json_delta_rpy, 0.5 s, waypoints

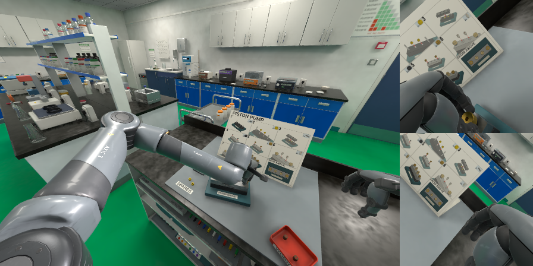R 515 -281 225, 0 0 -100, 100 0 0, 57, tips 17 10 124, 27 83 125, 6 84 125, -16 84 121. L 570 6 112, 0 0 -100, -96 29 0, 14, tips 16 -28 124, 25 -59 125, 6 -59 125, -14 -42 57. Base. Camera 133 36 584, 78 34 -52, 40 -92 0

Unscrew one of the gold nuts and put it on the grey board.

{"right": {"position": {"x": -0.4, "y": 0.1, "z": 0.2}, "thumb": {"thumb_x": 0.1, "thumb_y": -0.3, "thumb_z": 0.0}, "index": {"index_x": 0.1, "index_y": 0.2, "index_z": 0.0}, "middle": {"middle_x": 0.0, "middle_y": -0.4, "middle_z": 0.1}, "ring": {"ring_x": -0.1, "ring_y": -0.4, "ring_z": 0.0}}, "left": {"position": {"x": 0.7, "y": 4.3, "z": -2.2}, "rotation": {"roll": -0.2, "pitch": 0.3, "yaw": 61.8}, "grip": 0.00, "thumb": {"thumb_x": 3.1, "thumb_y": -17.9, "thumb_z": -6.0}, "index": {"index_x": -1.0, "index_y": 10.0, "index_z": -3.7}, "middle": {"middle_x": 0.0, "middle_y": 12.4, "middle_z": -5.8}, "ring": {"ring_x": 0.1, "ring_y": -0.5, "ring_z": 0.0}}}
